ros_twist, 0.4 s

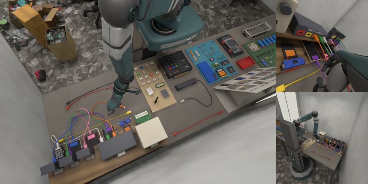R 281 -367 895, 4 -8 -100, 49 -87 9, 10, tips 17 29 107, 18 65 107, 7 44 74. Base. Camera 520 -355 1690, -33 18 -93, 40 92 3

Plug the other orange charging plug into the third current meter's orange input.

twist: {linear: {x: -0.051, y: 0.051, z: -0.066}, angular: {x: -0.06, y: 0.40, z: 0.45}}
gripper: {position: 0.010}
thumb: {thumb_x: 0.000, thumb_y: 0.000, thumb_z: 0.000}
index: {index_x: 0.000, index_y: 0.000, index_z: 0.000}
middle: {middle_x: 0.000, middle_y: 0.000, middle_z: 0.000}
cmd_vel: {linear: {x: 0.000, y: 0.000}, angular: {z: 0.000}}
